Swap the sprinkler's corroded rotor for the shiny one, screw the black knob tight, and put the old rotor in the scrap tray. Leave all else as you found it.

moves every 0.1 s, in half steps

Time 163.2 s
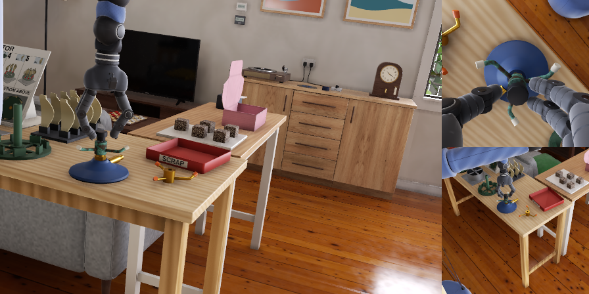C516 R434581538500600500405500469036t500470676i515529678m485529678e513436494

R499496496500590500500
R499496496500592498500
R499498494500594498500
R499498496500594500500
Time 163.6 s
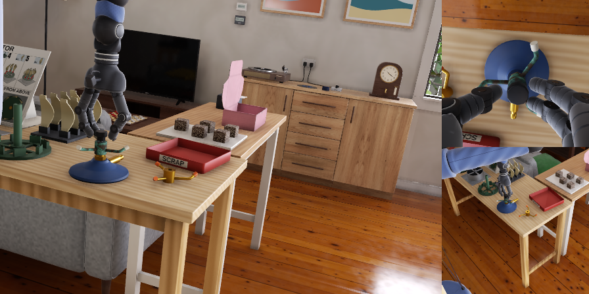C516 R434581538500600500408500539036t500470676i515529678m485529678e514437494

R499496496500592500500
R499496496500592500500
R497496494500590500500
R497496496500592500500t500501500i500499500m500499500
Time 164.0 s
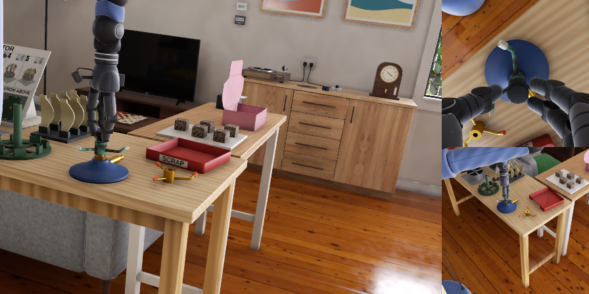C516 R433581538500600500456500590036t500470676i515529678m485529678e514438494

R497498496500592500500t500505500i500491500m500495500
R497498496500592500500i500495500
R497496496500574500500t500505500i500496500m500495500
R498496498500538500500t500505500i500501500m500495500
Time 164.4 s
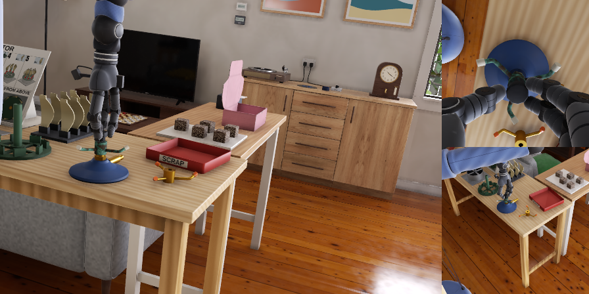C516 R433581538500600500514500599025t500476676i515524678m485523678e515439494

Rt500501500i500499500m500499500
Rt500502499i500497499m500498499
Rt500505498i500495499m500497499
R499498496502482500500t500504498i500496499
R501496496502444500500t500505498i500496499m500497499
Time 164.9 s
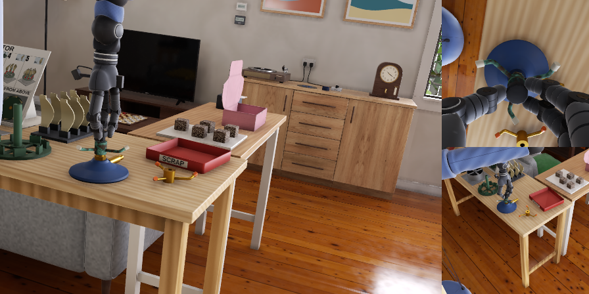C516 R433581538500600500510500599022t500477676i515522678m485522678e515439494

R502496498500416500500t500506498i500495499m500496499
R502496498500410500500
R502496498500408500500t500508497i500493498m500495498
R502496498500408500500t500509497m500494498
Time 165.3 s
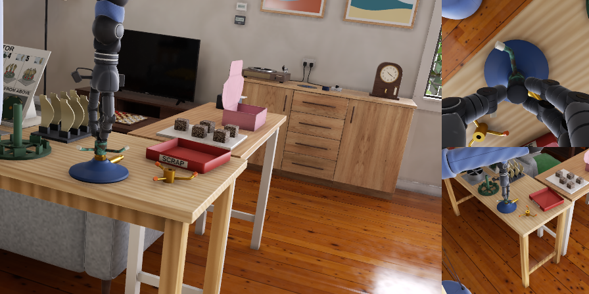C516 R433581538500600500445500584022t500478676i515522678m485521677e514438494

R502496498500408500500
R502496498500408500500t500509497i500491497m500493498
R500496498500408500500t500509497e498504502
R500496498500408500500
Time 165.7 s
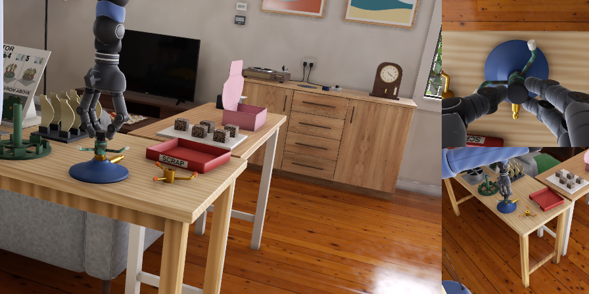C516 R434581538500600500404500528021t500478675i515522678m485521677e514437494

R500496498500408500500
R500496498502408500500
R500496498502408500500
R500496498500408500500
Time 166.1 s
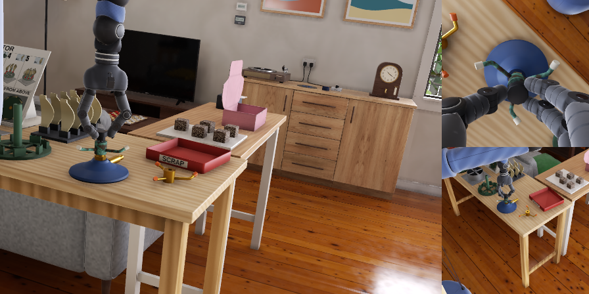C516 R433581539500600500409500458021t500478676i515522677m485521677e513436495

R500496498500408500500
R500496498500408500500
R499496496500408500500
R499496496500408500500
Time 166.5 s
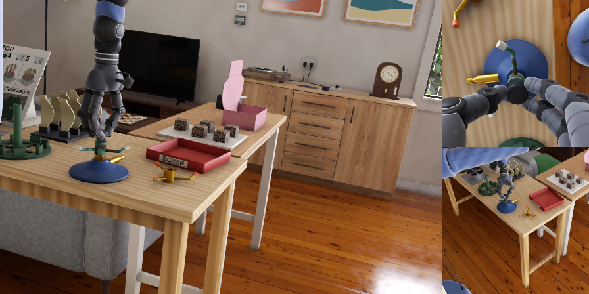C516 R433581539500600500458500409021t500478676i515522677m485521677e513435495

R499496496502406500500
R499496496502408500500
R499496496500408500500
R499496496500408500500
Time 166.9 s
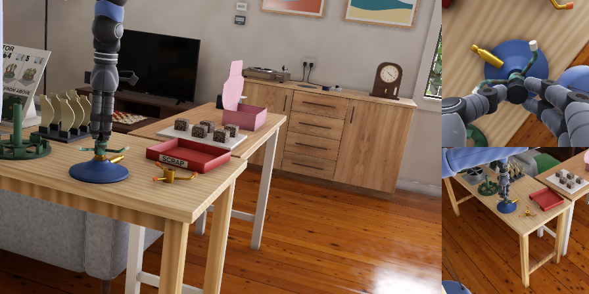C516 R433581539500600500528500404021t500478676i515521677m485521677e512434496

R501496496500406500500e502502500
R501496496500408500500
R501496496502410500500
R501496496502408500500
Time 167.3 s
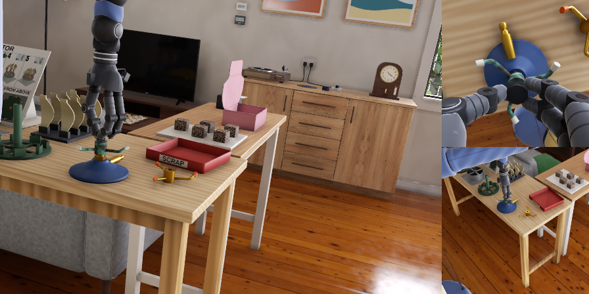C516 R432581539500600500585500447021t500477676i515521677m485520677e511433496

R501496496500408500500
R501496496500408500500
R501496496500408500500
R501496496500408500500
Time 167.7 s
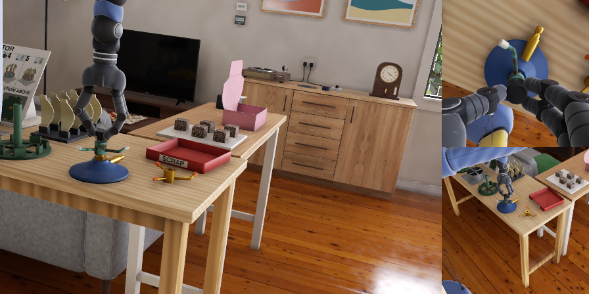C516 R432581538500600500599500515021t500477676i515521677m485520677e510431496

R501496496502410500500t500505498i500496499m500497499
R501496496502408500500t500499500i500499500m500499500
R501496496500420500500t500499500i500502500m500502500
R501496496500454500500t500498500i500503500m500503500
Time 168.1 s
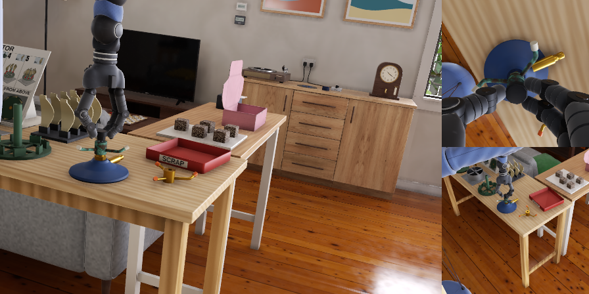C516 R433580538500600500568500573023t500476676i515522678m485521678e509429497

R499496496500486500500t500497500i500504500m500504500
Rt500495500i500505500m500506500
hold
Rm500504500
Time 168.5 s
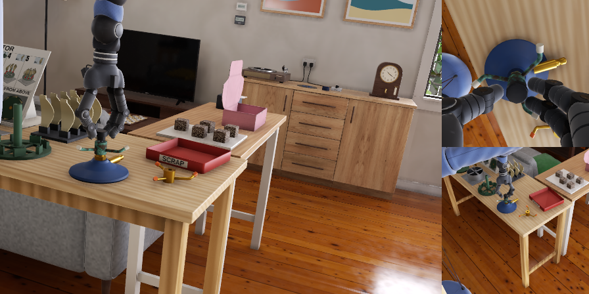C516 R433580538500600500563500577032t500472676i515527678m485526678e509429497

R500498498500512500500
R500498500500548500500
R498498500500582500500
R498496500500594500500
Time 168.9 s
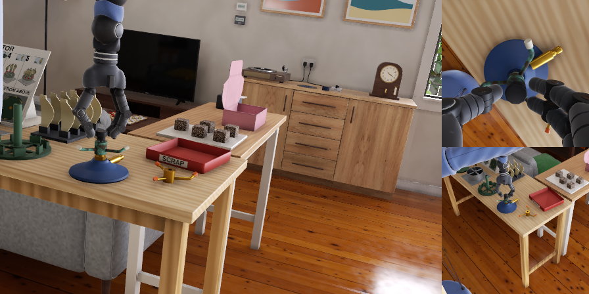C516 R433580538500600500581500559036t500470676i515528678m485528678e510430497

R500498500500594500500
R500498500500594500500
R500496498500594500500
R500496500500592500500
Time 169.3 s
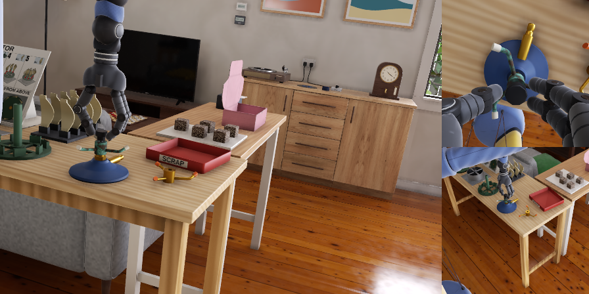C516 R433581539500600500599500490036t500470676i515528678m485529678e511432496

R500496500500594498500
R502498498500594498500
R500498498500594500500
R500496498500596500500
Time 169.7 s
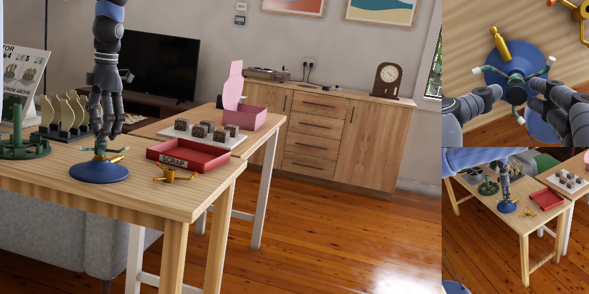C516 R433581539500600500560500420036t500470676i515528678m485529678e512434496

R502496498500594500500
R502498498500594500500
R502496498500594500500
R502496498500594498500t500504500i500496500m500493500
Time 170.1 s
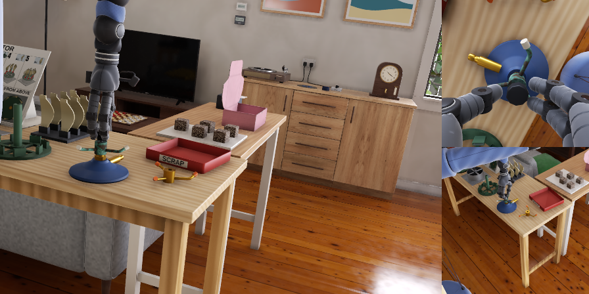C516 R433581539499600500492500400036t500470676i515528678m485529678e513434495

R501496496500594498500m500491500
R499498496500576500500t500504500i500496500m500496500
R500496498500538500500t500504500i500496500m500501500
Rt500504500i500496500
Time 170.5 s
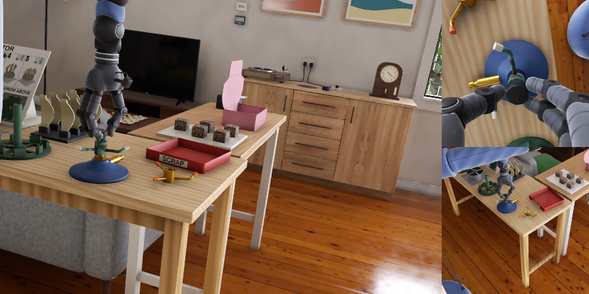C516 R433580539500600500442500419026t500475676i515524678m485524678e513436495

Rt500504500i500496500
Rt500501499i500499499m500497499
R499498496500480500500t500502499i500497499m500495499
R500498498500442500500
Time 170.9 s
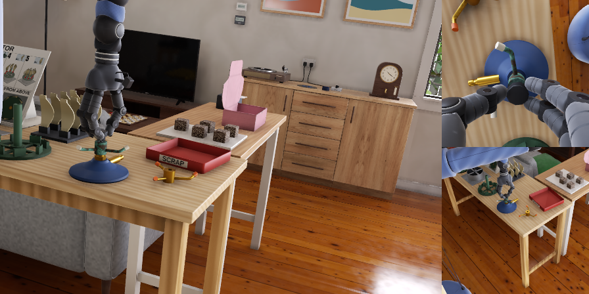C516 R433581539500600500453500412023t500477676i515523678m485523677e513436495

R498496498500416500500t500504498i500496498m500496499
R498496498500408500500t500506498i500495498m500496499
R498496498502404502500t500507498m500494499
R499496496502406502500t500508497i500494498m500493498
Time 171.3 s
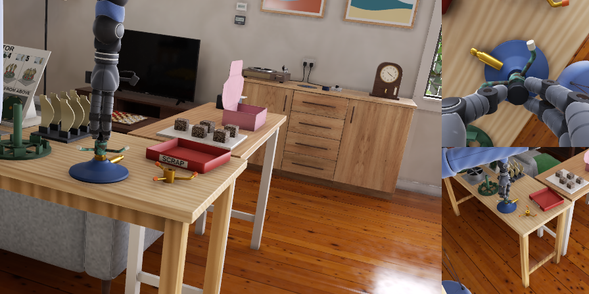C516 R433580539500600500522500402021t500478675i515522677m485522678e512434495

R499496496500408500500i500493498
R499496496500406500500t500508497
R499496496502404500500t500510497m500492498
R499496494502406500500
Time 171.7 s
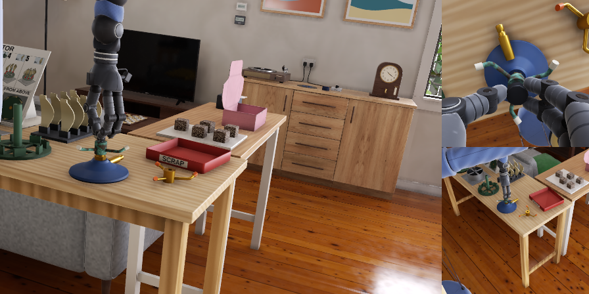C516 R432580539500600500581500442021t500478676i515521677m485521677e511433496

R499496494500406500500m500493498
R501496496500406500500
R501496496500406500500
R501496494502406500500
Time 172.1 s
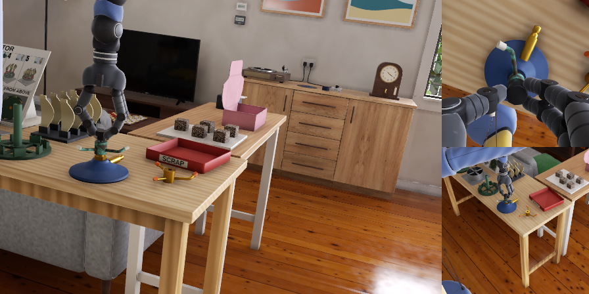C516 R432580539500600500600500510021t500478676i515520677m485521678e510431497

R501496494502406500500
R503496495500406500500e500498500
R503496495500406500500
R503494495500430500500
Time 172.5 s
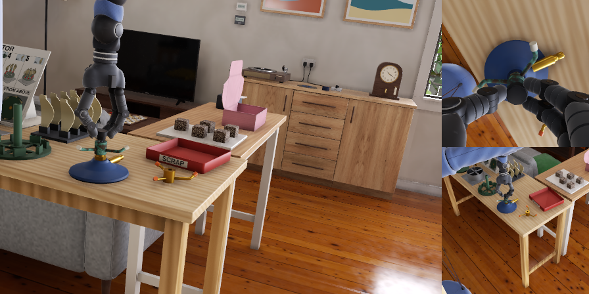C516 R433580538500600500569500572021t500478676i515520677m485521678e510429497

R501492496500472500500
R502492498500494500500
hold
Rt500506498i500497500m500495499
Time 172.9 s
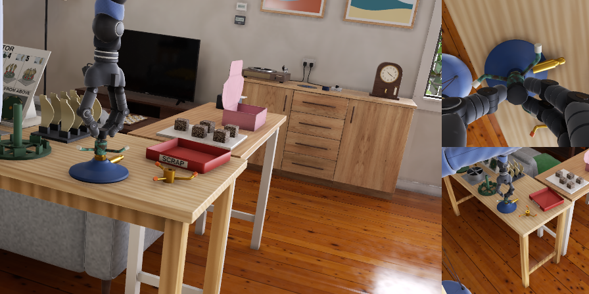C516 R433579538500600500564500577021t500478676i515521677m485521678e509428497

hold
Rm500495498
R498486498
R498470500
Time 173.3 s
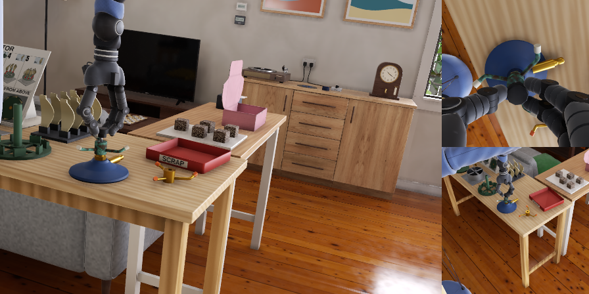C516 R433579538500600500564500577021t500478676i515521678m485522678e509427496

R490464512
R476470532
R468486545
R467498551t500507498m500494498
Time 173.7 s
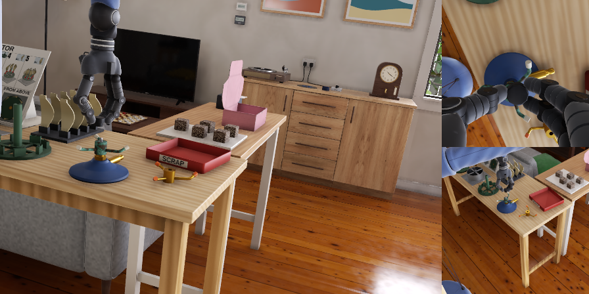C516 R427573546500600500564501577021t500478676i515521678m485522678e509431498

R467504551
R472504543i500495498
R478502528t500508497i500494498m500492498
R486502516t500509497i500493498
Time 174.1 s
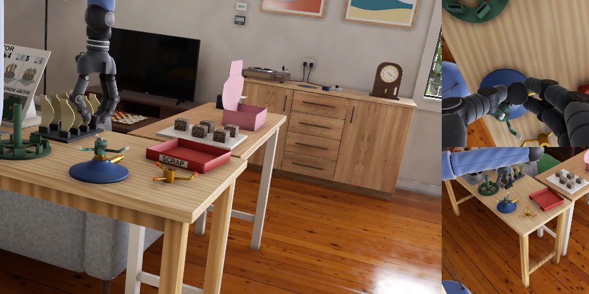C516 R422575555499600499564501577021t500478676i515521678m485522678e509453501

R490502512i500494498m500492497
R490502514t500508497i500495498
R490504514t500507498i500496499m500494498
R488504514t500508497m500493498e489556506
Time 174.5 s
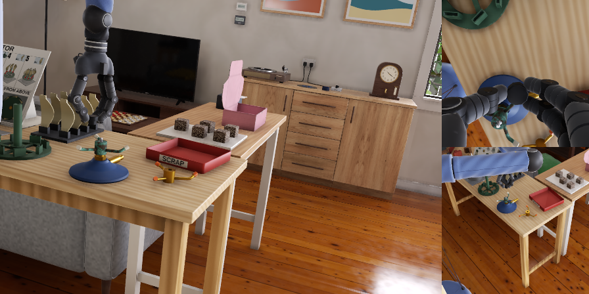C516 R420576559499600499564501577021t500478676i515521678m485522678e509469501

R488504514t500509497i500494499e487536508
R488502514t500506498i500496499m500495498e485526510
R488502514e484518513
R490504512m500494498e484514513
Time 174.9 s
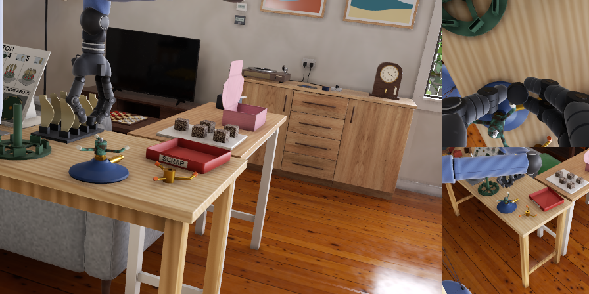C516 R417577563500600499564501577021t500478676i515521678m485522678e506474504

R491504509e489512508
R495504507e493508505
R497504505502500500500e493508505
R495504505e491514505
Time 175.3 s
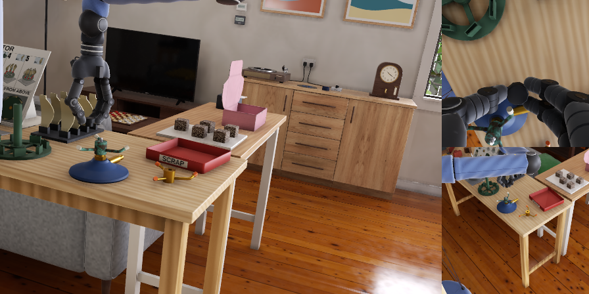C516 R416579565500600500564500577021t500478676i515521678m485522678e504476505

R493504505e491514505
R493506505e493508505
R495506505e493508505
R495504505e491502507
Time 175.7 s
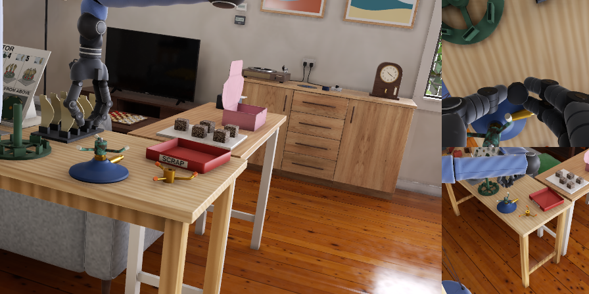C516 R415581567500600500564500577021t500478676i515521678m485522678e502478506

R493504505e489494510
R493502505e491488509
R495504505e491486509
R497504507e491486509
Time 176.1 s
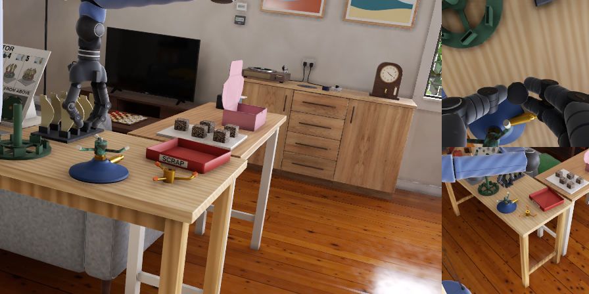C516 R414583568500600500564500577021t500478676i515521678m485522678e500476508

R495504507e488486512
R493504505e489490510
R495504505e489490510
R496506503e488486512
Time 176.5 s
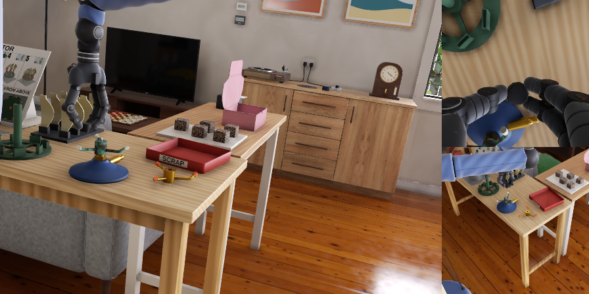C516 R413585570500600500564500577021t500478676i515521678m485522678e498472510

R494510503e488484512
R496514503e489488510
R497518505e486490512
R496518503e487494510
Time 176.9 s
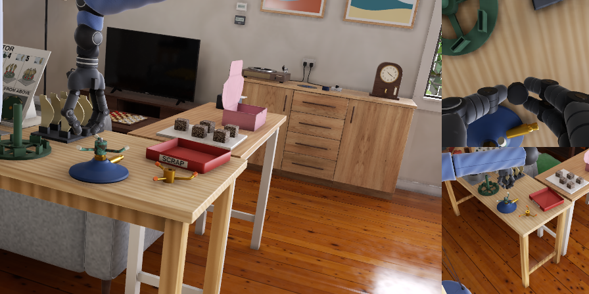C516 R412589572500600500564500577021t500478676i515521678m485522678e496469513

R496516503e487496510
R498516502e487494510
R496516503e487494510
R496516503e487492510
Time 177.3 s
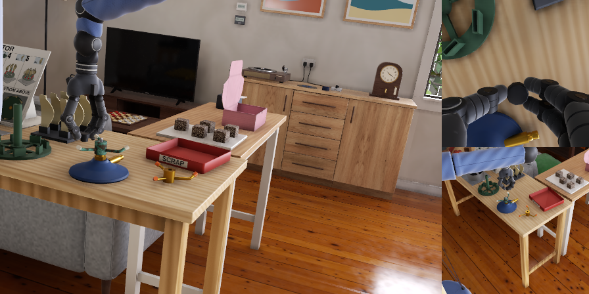C516 R411594573500600500564500577021t500478676i515521678m485522678e493468515

R496520503e484494513
R496536501e478498515
R500548498e474502518
R502538498
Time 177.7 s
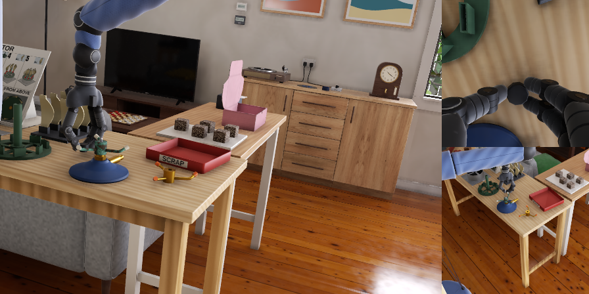C516 R411603574500600500564500577021t500478676i515521678m485522678e489466518

R500520498t500507497i500495498m500493498
R501506496t500506498m500494498
R499498496i500496498
hold
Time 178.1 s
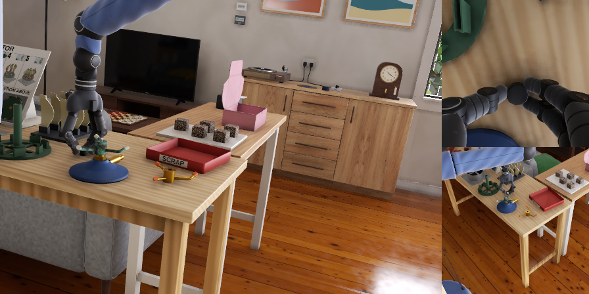C516 R411605573500600500564500577021t500478676i515521677m485522677e489467518

hold
R500496498t500504499i500497500m500496499
Rt500501500i500499500m500499500
Rt500499500i500501500m500501500
Rt500498500i500502500m500502500
Rt500497500i500504500m500504500
Rt500495500i500505500m500505500
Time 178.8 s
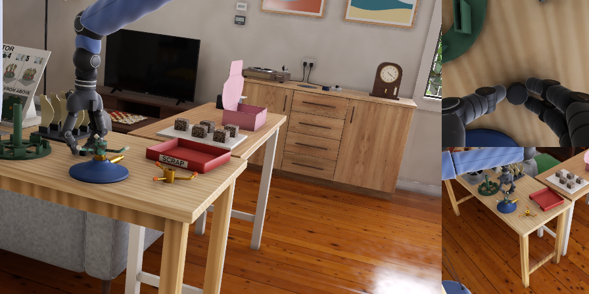C516 R411605574500600500564500577028t500475676i515524678m485525678e489467518

Rt500492500i500509500m500508500
Rt500493500
Rt500495500
hold
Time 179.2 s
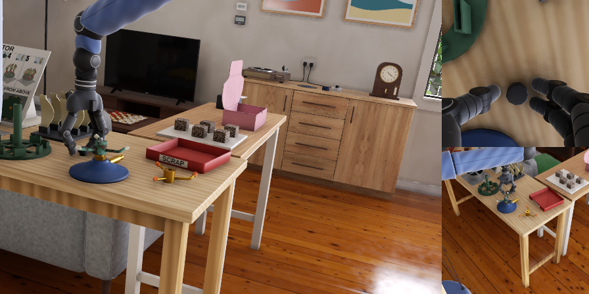C516 R411605574500600500564500577043t500467676i515532678m485532678e489467518

R500486498
R500470498
R499450496500508498500
R501430494500520498500
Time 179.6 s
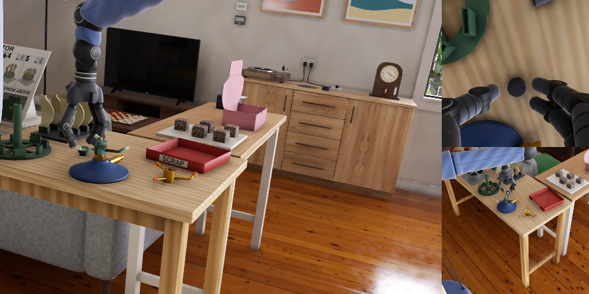C516 R411597573500600500568500573044t500466676i515532678m485532678e490466517

R504418489500534500500
R511414480500546500500
R521420465498554500500
R529436453498554500500
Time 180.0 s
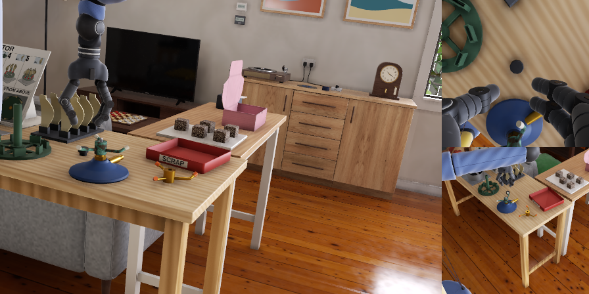C516 R414580568500600500590500545044t500466676i515532678m485532678e498463511

R536456442498554498500
R539472434498554498500
R542482429498556500500
R546490426500556500500
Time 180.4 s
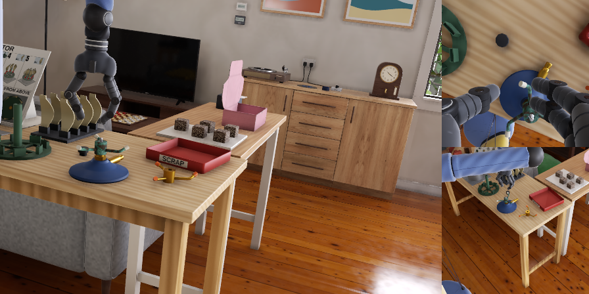C516 R423575554500600501600500504044t500466676i515532678m485532678e510461501

R546496426498552498500
R542500431498546500500
R532504445498534500500
R522508460498522500500
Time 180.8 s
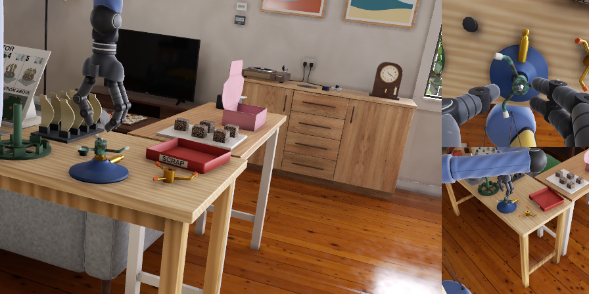C516 R431575541500600500597500474044t500466676i515532678m485532678e520460490

R511508478500512500500
Re503510495
hold
hold
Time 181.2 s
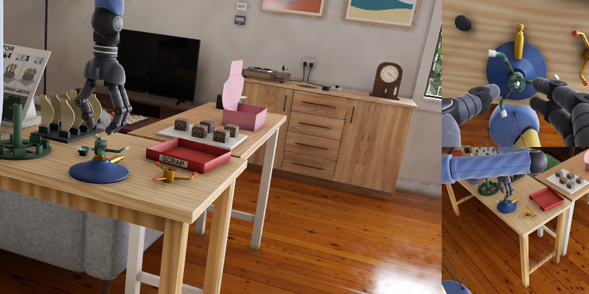C516 R432577539500600500595500469044t500466676i515532678m485532678e521460488

R501498496
R501504496
R501514494498500500500
R501528492
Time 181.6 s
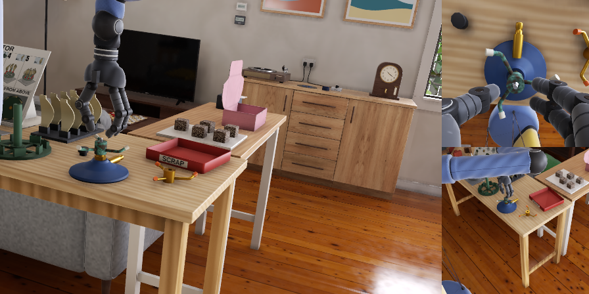C516 R433579538500600499595500469044t500466676i515532678m485532678e521460488

R499538494
R499536496t500508500i500492500m500492500
R500528498t500511500i500489500m500489500
R501516496t500511500i500489500m500489500
